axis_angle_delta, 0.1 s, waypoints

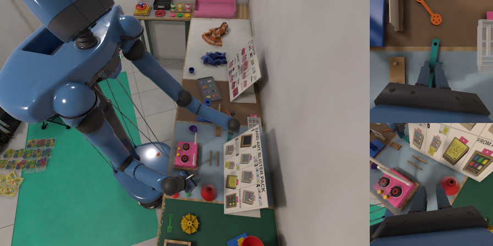R 513 -197 153, 40 51 -76, 78 -62 0, 26. L 651 228 17, 1 42 -91, 100 -2 0, 15. Base. Camera 571 -525 1191, -17 52 -84, 96 26 -3

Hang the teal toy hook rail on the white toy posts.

right position: 0.0 0.0 0.0
left position: 0.0 0.0 1.7; rotation: 0.12 -0.85 -0.51 0.1; gripper: 0.0
base: 0.0 -0.1 0.0
